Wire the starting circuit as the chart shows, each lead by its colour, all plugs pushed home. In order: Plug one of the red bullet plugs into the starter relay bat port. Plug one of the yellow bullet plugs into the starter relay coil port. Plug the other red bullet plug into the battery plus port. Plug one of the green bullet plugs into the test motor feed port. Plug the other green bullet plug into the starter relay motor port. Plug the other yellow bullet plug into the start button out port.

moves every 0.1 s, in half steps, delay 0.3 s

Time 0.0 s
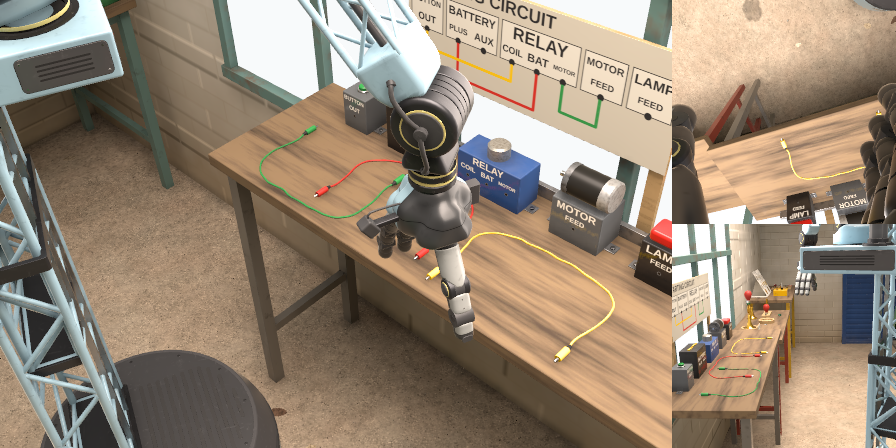C541 R515701442500600500464500593153t500408676i530590678m500590678r470590678e445544471

hold
Ri500503499r500503499
Ri500513494r500513494
Ri500520490r500520490
Ri500528483r500528483
Ri500522485r500522485
Ri500512491r500512491
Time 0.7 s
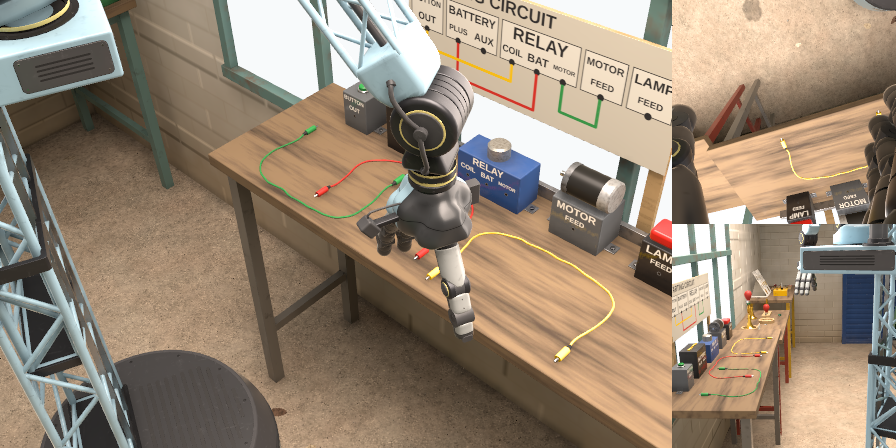C541 R515701442500600500464500593153t500408676i530601673m500590678r470601673e445544471

Ri500506495r500506495
Ri500503497r500503497
hold
Ri500502498r500502498 B504500506
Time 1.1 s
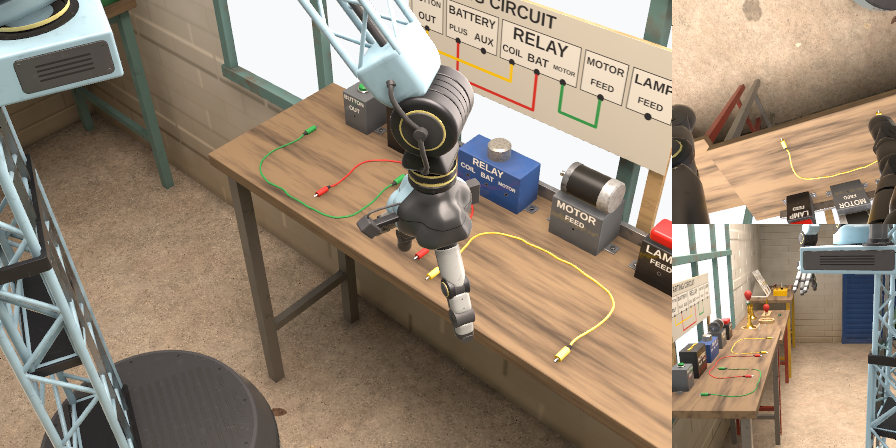C541 R515701442500600500464500593153t500407676i530623659m500590678r470623659e445544470

Ri500504496r500504496 B512500520
R504500504 B522501537
Ri500504496 B528501547
Ri500504496 B526501544
B518500532
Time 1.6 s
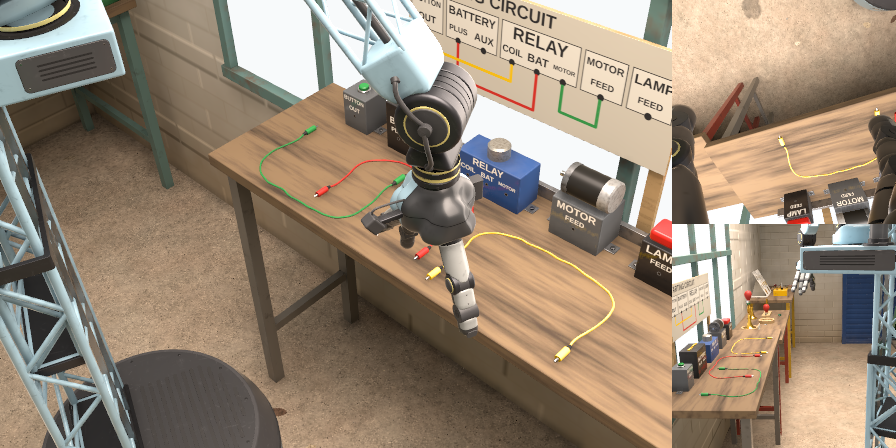C541 R520700448501600501460500592153t500407676i530622660m500590678r470622660e452544477

Ri500503497 B509500516
R495498493
hold
hold
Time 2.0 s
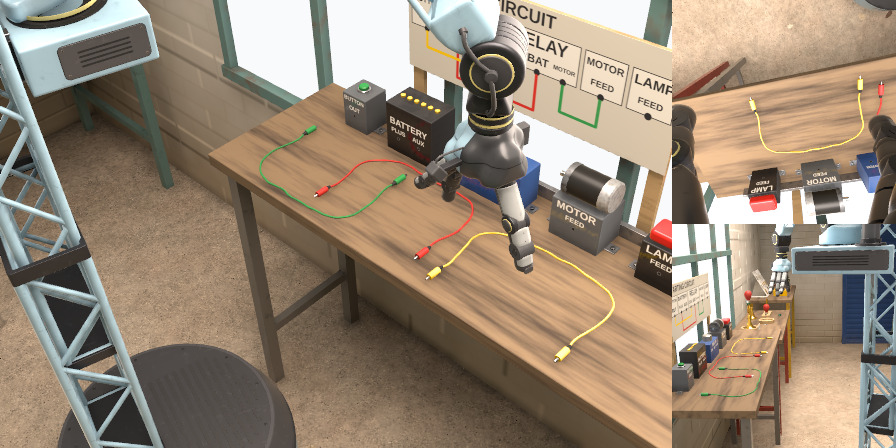C541 R538700473500600500450500587153t500407676i530622660m500590678r470622660e465544491

R500500502i500503497
hold
hold
Ri500503497
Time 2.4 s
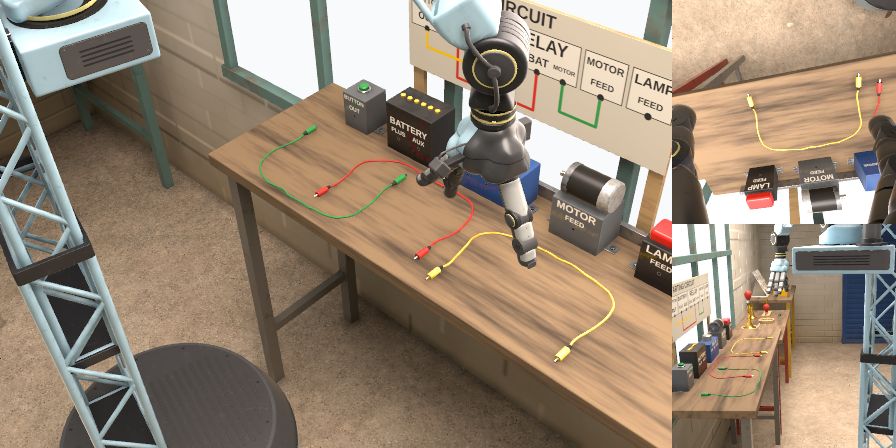C541 R538701472500600500450500587153t500407676i530621660m500590678r470622660e464544491

R500504500
R500516500e500516500
R500532500i500503497e500534500
R500548500e500546500
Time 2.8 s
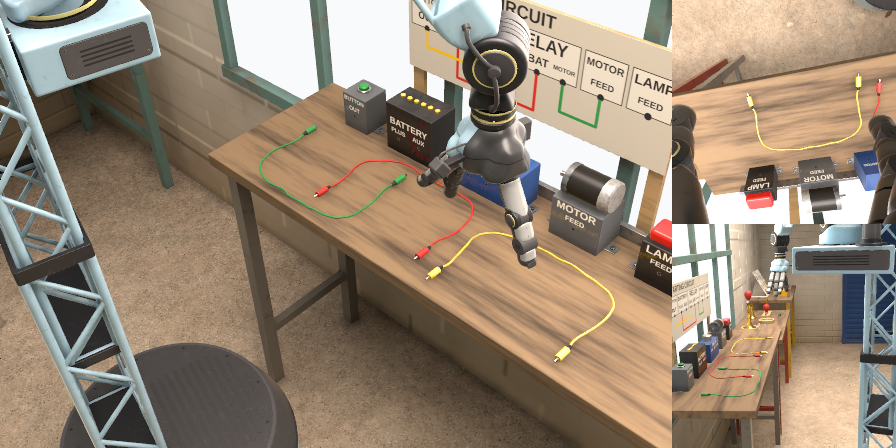C541 R538701472500600500450500587153t500407676i530619662m500590678r470622660e464544491

R500554500i500503497e504552498
R500550502i500503497e502548500
R500546500i500503497e500544500
R500542500e500542500
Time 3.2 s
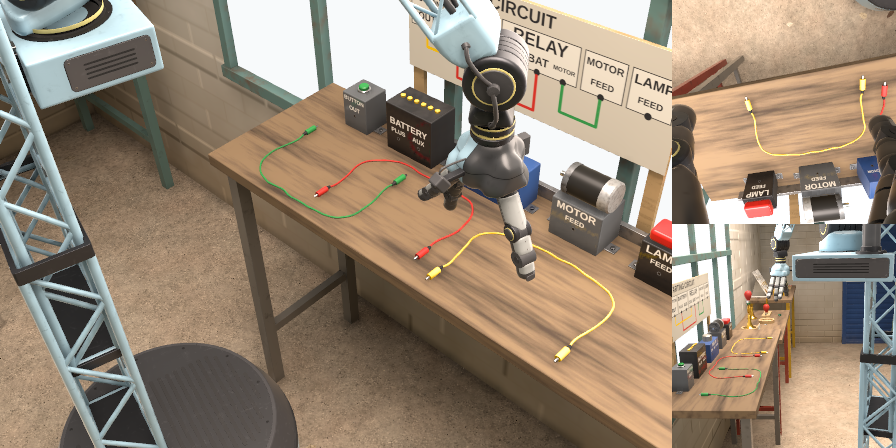C541 R538711472500600500450500587153t500407676i530617663m500590678r470622660e465553490

R500542500i500505496e500542500
R500540500i500506495e498540500
R500538502e498540502
R498530500i500505496e494534503
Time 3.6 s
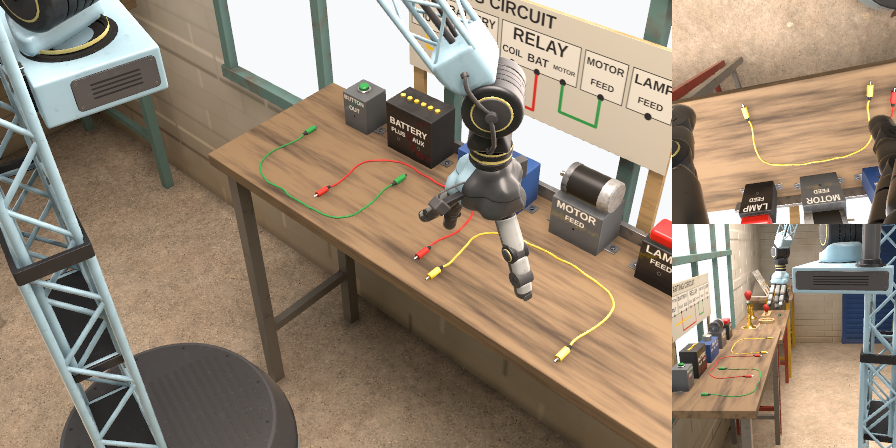C541 R538719472500600500450500587153t500407676i530616665m500590678r470622660e465562490

R500516500i500505496e496522502
Ri500505496
Ri500504496
hold
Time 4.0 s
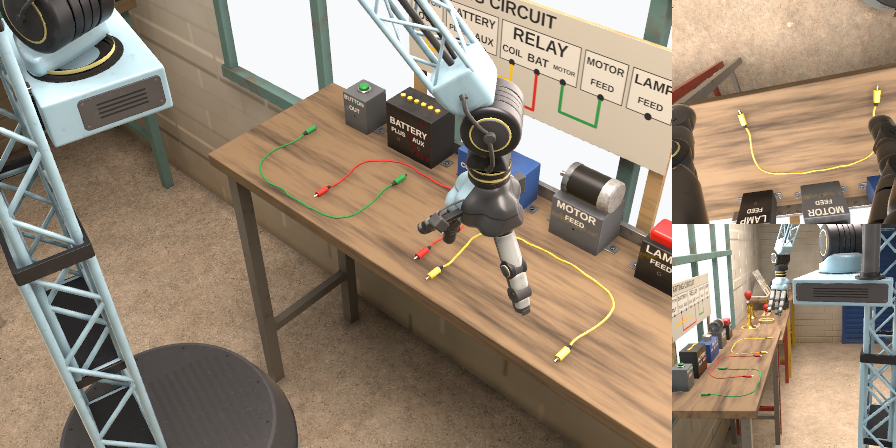C541 R538726472500600500450500587153t500407676i530620661m500590678r470622660e464569491

Ri500503497
Rt500501500i500503497m500499500r500503497
R497502506500504500500t500504500m500496500
R495506511500512500500t500508500m500492500
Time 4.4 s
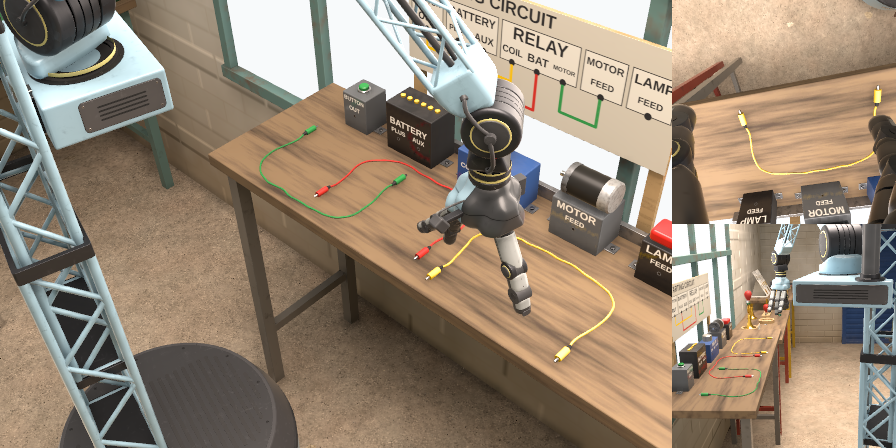C541 R538726472500600500450500587153t500407676i530621660m500590678r470622660e464569491

R493510523500526500500t500510500i500504496m500491500
R490516533500538500500t500511499m500490499
R487522545500552500500t500509499m500490499
R484526555500560500500t500507500m500490500
R482526558500564500500t500506500m500490500
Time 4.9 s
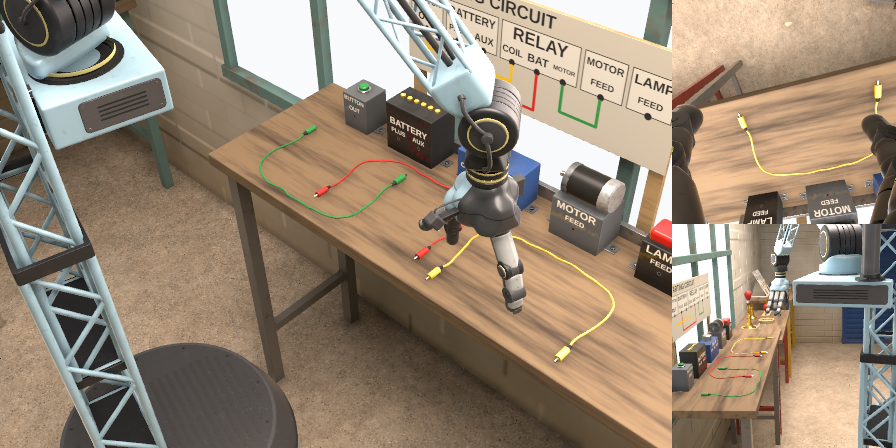C541 R537727475500600500462500593141t500417676i530620661m500581679r470621660e466568495

R482526558500566500500t500506500m500489500
R482528558500566498500t500507500m500488500
R484528559500566498500t500508500m500488500
R482528558500566500500t500508499m500489500
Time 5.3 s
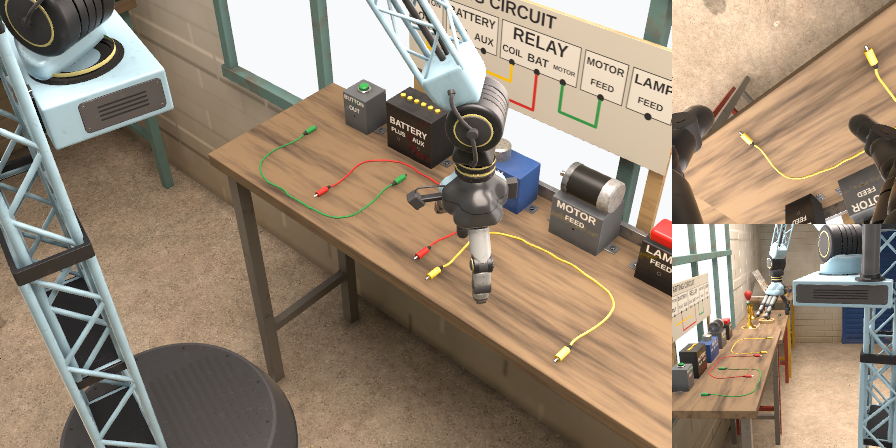C541 R533733488501600500511500599116t500427676i530620661m500566678r470621660e471567506

R482526558500564500500t500508500m500489500
R484526559500564500500t500509500m500489496
R482528558500566500500t500509500m500488491
R482528558500566500500t500510500m500489487e522514577
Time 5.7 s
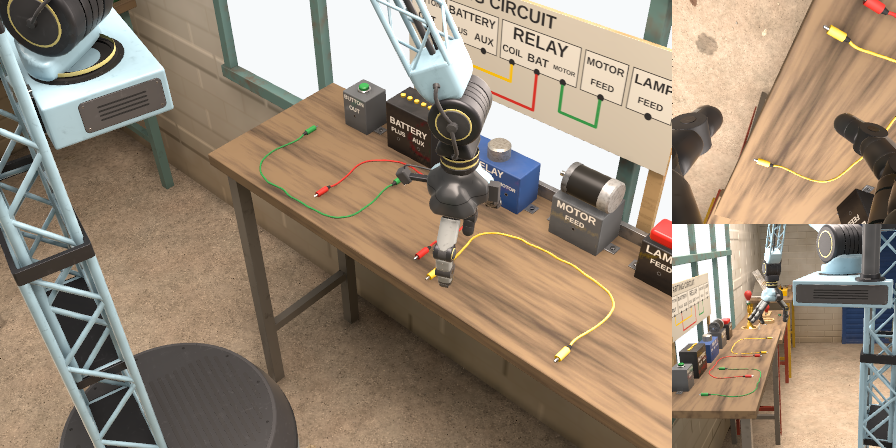C541 R530738498501600500551499586097t500434676i530620661m500554678r470621660e476568519

R482528558498564500500t500510500m500490486e520514579
R483526561498564500500t500509499m500490491e516514572
R482526558500566500500t500509494m500490495e515516568
R484528557500566500500t500510490m500490499e513518568
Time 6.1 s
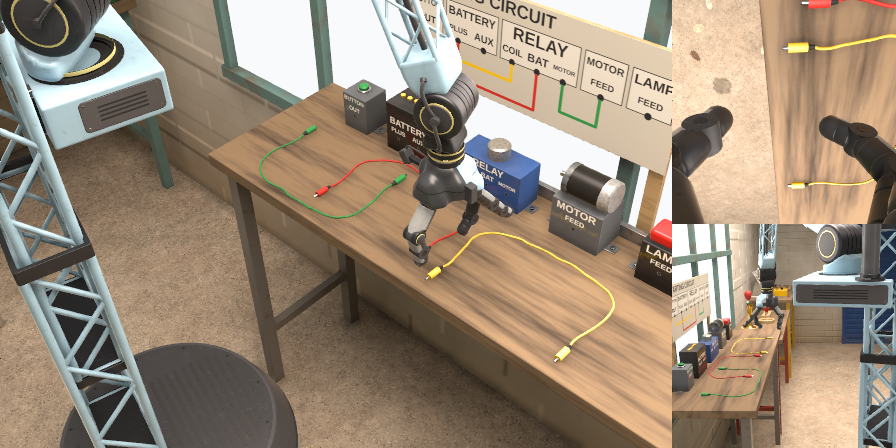C541 R526744510502600499585499553071t500444676i530620661m500538667r470621660e480571534

R484528559500564500500t500511486m500494500e513520568
R483528561500564500500t500511487m500495500
R482528556498566500500t500510491m500497500
R484534551498566500500t500508496
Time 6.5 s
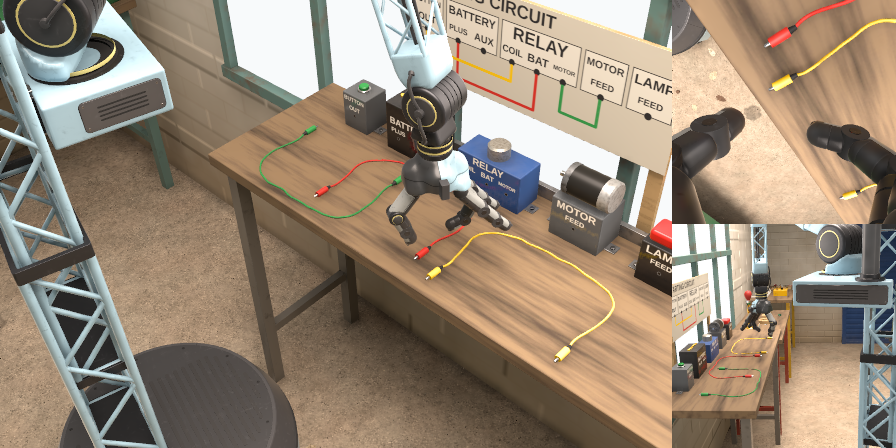C541 R522750522501600498600499507047t500457669i530620661m500526660r470621660e483575548

R487538543500564500500t500506499
R491540525500552500500t500506500
R497534508500536500500t500506501
R500522500500518500500t500503499i500504496m500495498r500503497
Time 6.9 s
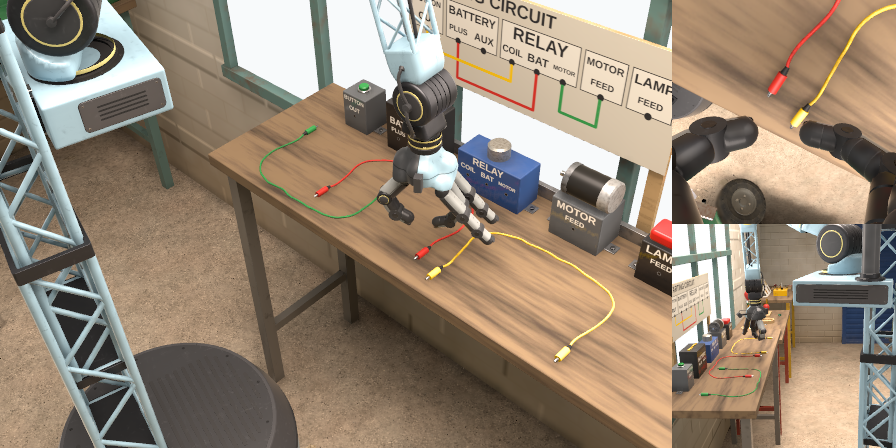C541 R519756534500600497592499460031t500468657i530620661m500523660r470621660e485580561

R502508500500506498500t500499500i500505496m500499500r500504497
Rt500502500
R500498500500500500500i500503497m500502501
Ri500504496
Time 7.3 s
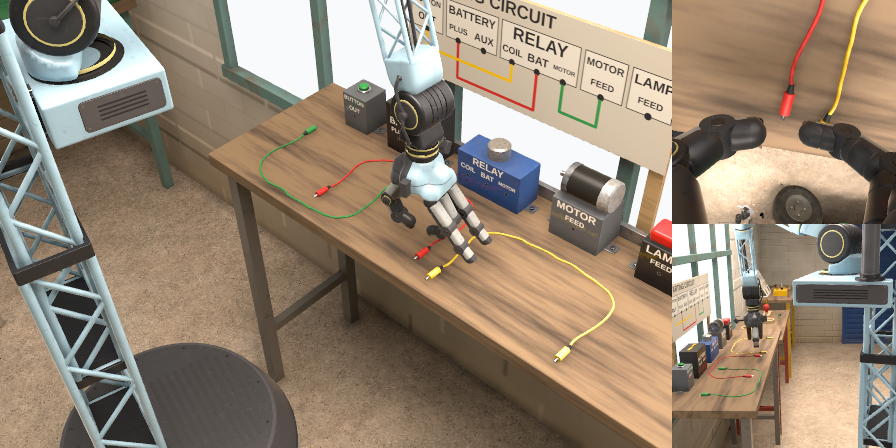C541 R518762536499600497580499440024t500474658i530620661m500520660r470621661e487585563

R500500500m500501500
hold
R504512504
R513528509
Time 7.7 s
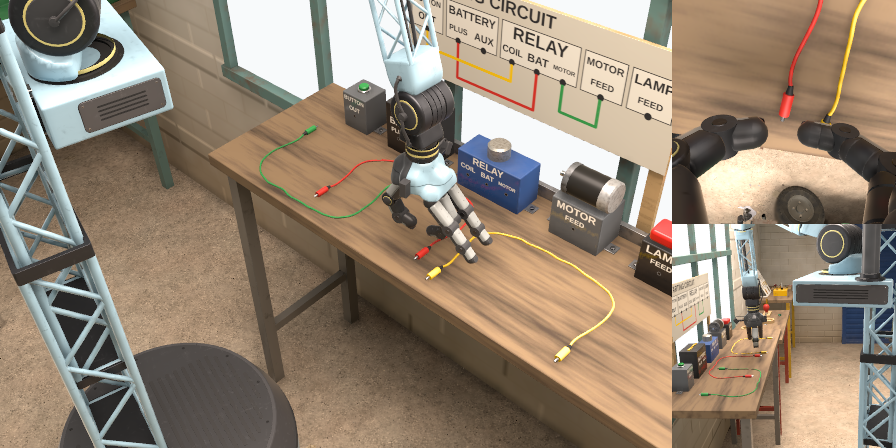C541 R518762536499600497580499440024t500475658i530621661m500522660r470625657e487585563

R519542514500502500500
R520544516500504500500
R515542512
R510538505
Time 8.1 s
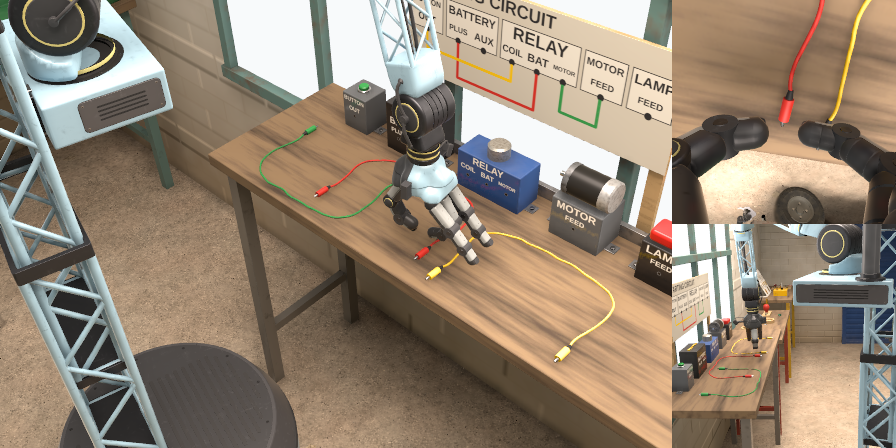C541 R520766537499600497580499440024t500475658i530621660m500522660r470625657e489590565

R500530496
R495522491
R495512493
hold
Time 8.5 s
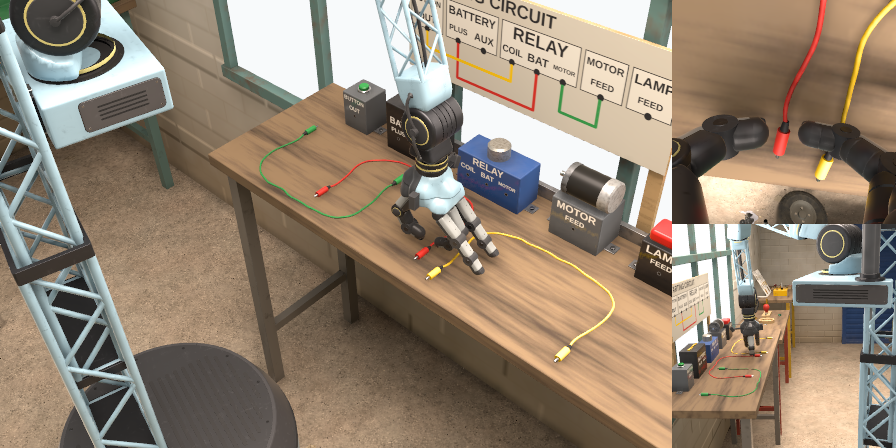C541 R523775539499600497579499439024t500475658i530621660m500522660r470625657e492598565

hold
hold
hold
R500504498
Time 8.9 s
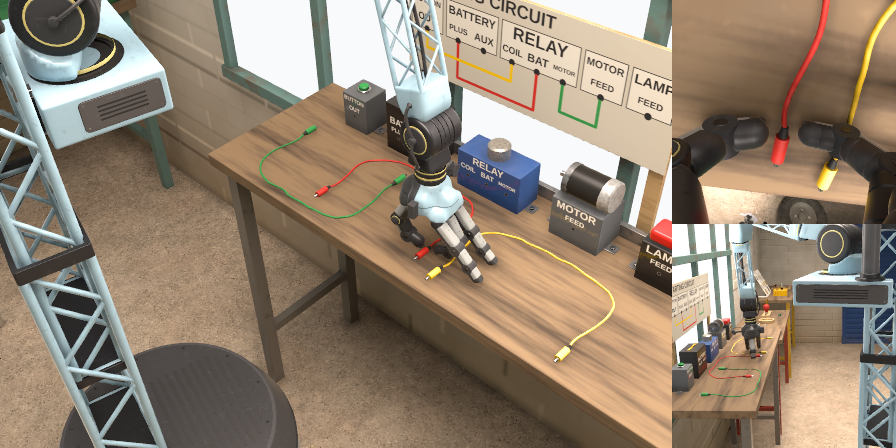C541 R522777538499600497579499439024t500475658i530621660m500522660r470625657e492598563

R498506496
R496506496
R500500502i500505496
hold
Ri500503497
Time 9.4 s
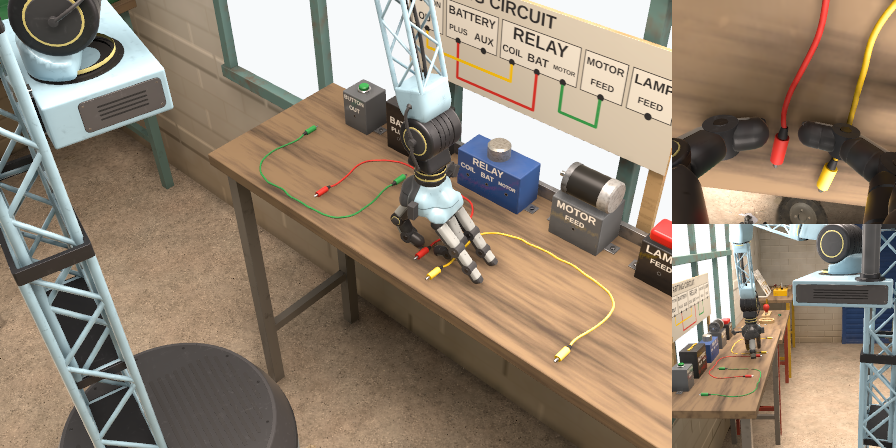C541 R522777537499600497579499439023t500476658i530621660m500522660r470625657e493599562

hold
hold
hold
Rt500503500m500497500
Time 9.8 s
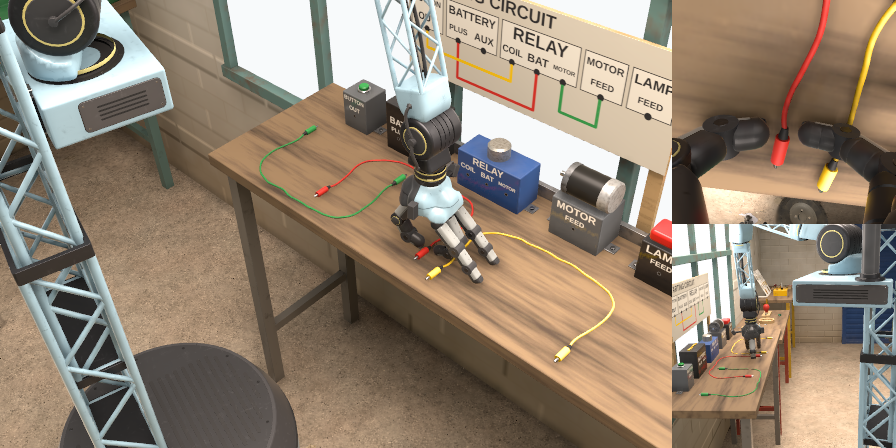C541 R522777538499600497579499439023t500476658i530625657m500522660r470625657e493599563

Rt500505500m500495500
hold
Rt500504500m500495500
Rt500503500m500495500
Rt500503500m500495500
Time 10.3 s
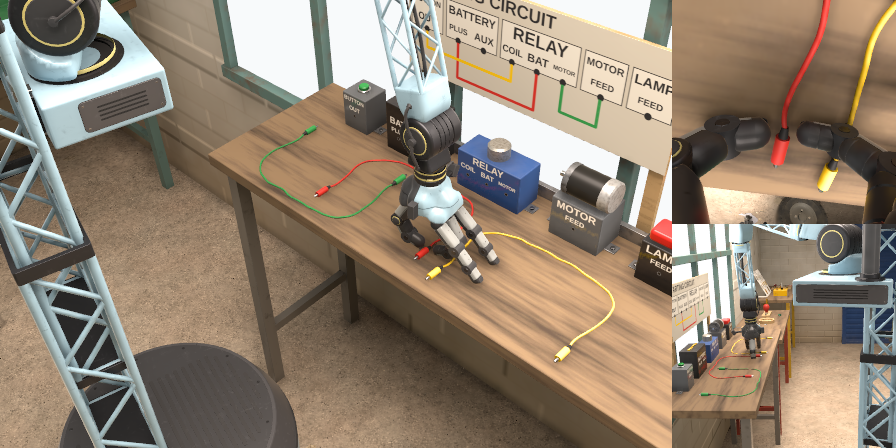C541 R522777538499600497579499439017t500479658i530625657m500519660r470625657e493599563

Rt500503500m500495500
Rt500504500m500495500
Rt500504500m500495500
Rt500504500m500495500
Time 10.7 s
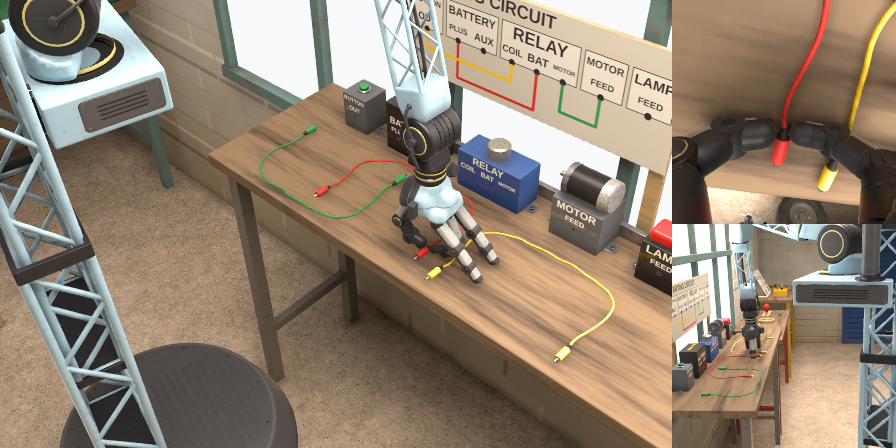C541 R522777538499600497579499439008t500482658i530625657m500513660r470625657e493599563

Rt500503498i500497502m500493496r500498502
Rt500510494i500493506m500484490r500493506
Rt500515490i500493506m500476483
Rt500514491i500492506m500478485r500492506
